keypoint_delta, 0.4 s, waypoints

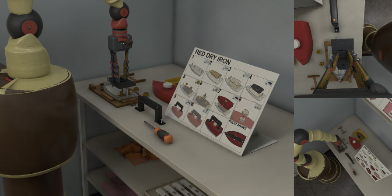R -107 579 1707, 1 100 -2, -84 0 -55, 32. Base. Camera 701, 0 37 93, 100 -1 0

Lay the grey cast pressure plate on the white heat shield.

R480516576472499487526500522 B500500500
